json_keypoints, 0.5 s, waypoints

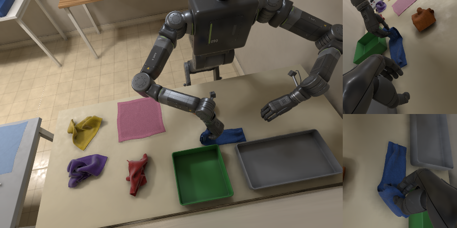R 447 -141 85, -15 -29 -95, 46 83 -32, 3, tips 18 43 122, 22 61 126, 4 60 126, -13 53 122, -27 55 109. L 427 168 117, 0 0 -100, -10 100 0, 41, tips 15 -19 124, 21 -75 125, 4 -75 125, -13 -76 122, -28 -78 109. Base. Camera 787 -311 910, -50 -1 -87, 15 98 -10
{"right": {"points": [465.6, -106.4, 198.0, 442.2, -150.1, 88.2, 452.6, -131.5, 80.8], "thumb": [18.4, 42.5, 122.1], "index": [21.6, 60.8, 125.8], "middle": [3.7, 59.5, 125.6], "ring": [-13.0, 53.2, 121.5], "little": [-27.2, 54.8, 109.1]}, "left": {"points": [427.3, 167.9, 236.8, 424.2, 198.4, 116.8, 430.1, 137.3, 116.8], "thumb": [14.8, -18.7, 124.4], "index": [20.9, -74.7, 124.9], "middle": [4.0, -75.5, 125.4], "ring": [-12.6, -75.8, 121.7], "little": [-27.6, -77.6, 109.3]}, "base": [0.0, 0.0, 0.000]}

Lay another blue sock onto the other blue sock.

{"right": {"points": [473.8, -33.6, 175.3, 452.3, -105.2, 81.0, 457.3, -89.3, 69.9], "thumb": [18.9, 67.0, 109.8], "index": [20.2, 41.9, 118.4], "middle": [4.6, 49.7, 121.6], "ring": [-13.0, 53.4, 121.4], "little": [-27.1, 54.7, 109.1]}, "left": {"points": [427.1, 168.4, 236.9, 424.1, 198.9, 116.9, 430.0, 138.0, 116.9], "thumb": [14.9, -18.5, 124.4], "middle": [4.1, -74.8, 125.6], "ring": [-12.6, -75.9, 121.7], "little": [-27.5, -78.0, 109.2]}, "base": [-0.1, 0.0, 0.000]}
